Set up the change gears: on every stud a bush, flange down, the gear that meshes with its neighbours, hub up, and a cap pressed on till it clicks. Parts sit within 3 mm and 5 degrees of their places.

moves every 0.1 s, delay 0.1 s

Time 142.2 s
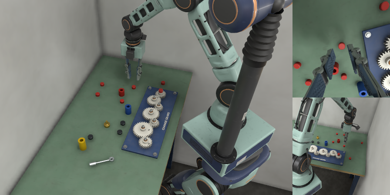C545 R487728522500600499596500471032e535603473

hold
R500502499
R501509498
R500517498500499499500
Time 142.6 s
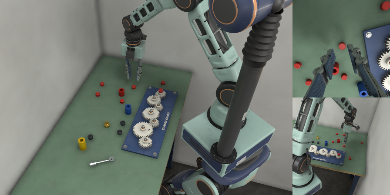C545 R487728522500600500596500471032e535603473

R500525499
R500530500500500500500
R500524500
R500514500
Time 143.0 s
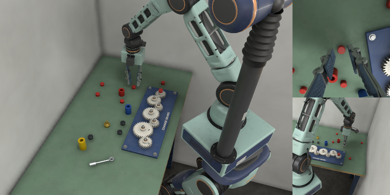C545 R488739521500600499596499472032e530607476

R500507500
hold
hold
R501499500500500500468
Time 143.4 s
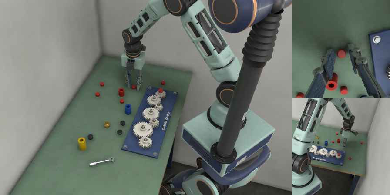C545 R487743521500600499596500472032e529609477

hold
R500500500
hold
hold
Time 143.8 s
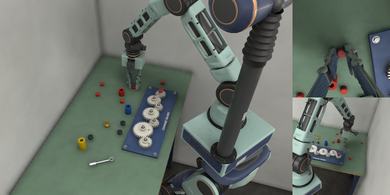C545 R488742521500600499596500472019e529609477

hold
R500489500
R502476498500499500500
R509465490500496500500
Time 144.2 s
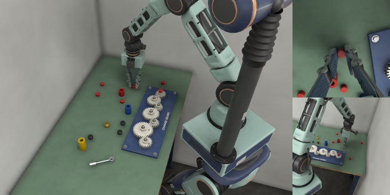C545 R488739521500600500596500472019e529608477

R517463481500491500500
R526471472500486500500
R532484465499482499500
R534495462499481499500
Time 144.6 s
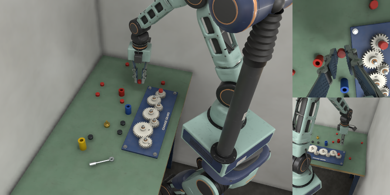C545 R496726512499600500599501488019e541597468

R534501463499481499500
R528506470499482499500
R520508479499484499500
R510509488500489499500
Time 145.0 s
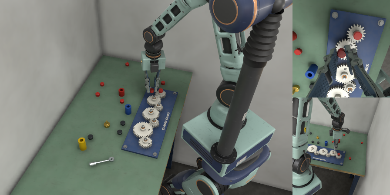C545 R510727497500600500599500516019e554591461

R504508495500494500500
R501505499
R500502500
hold
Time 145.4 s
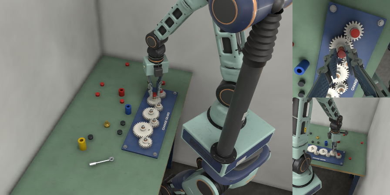C545 R511729495500600500597500524019e554591461

hold
R500500500
R500501500500500499500
R501503500
R500505500
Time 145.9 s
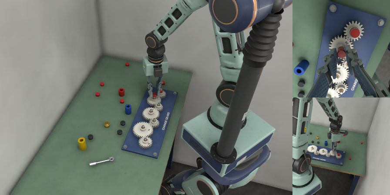C545 R511730495501600500597499524019e554591461

R500505500
R500505500
R500506500
hold
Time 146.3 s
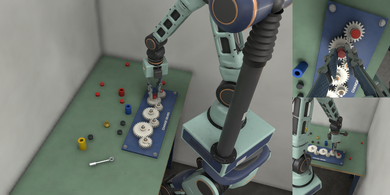C545 R512732495501600500597499524019e551592462

hold
hold
R500502500
R500503500500500501500
R500504500
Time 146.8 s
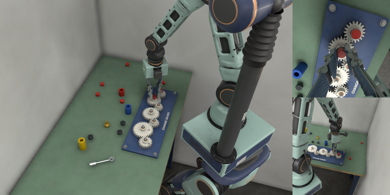C545 R511733495501600500597499524019e551592462

R500505500
hold
hold
R500503500
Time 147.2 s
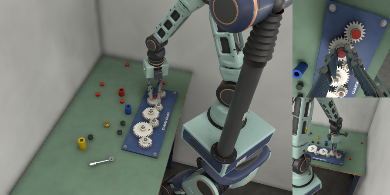C545 R511733495500600500597500524019e551592462

R500501500
R500500500
R500500500500500500510
R500500500500500500509
